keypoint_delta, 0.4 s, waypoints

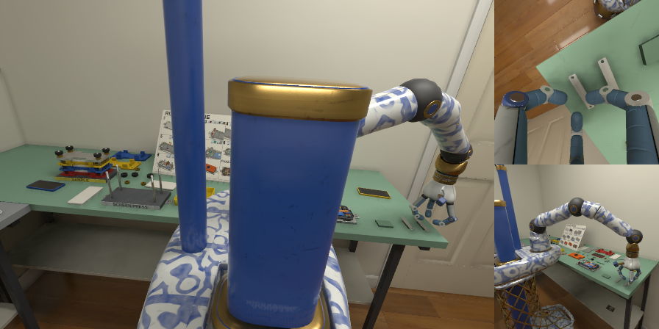R 639 474 686, -1 100 -1, -43 1 90, 30, tips 0 -23 132, 20 11 133, -20 12 132. Base. Camera 504, 2 40 92, 100 -5 0

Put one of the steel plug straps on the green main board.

R500506501503500495499500503t500500500i500500500m500500500 B500500500
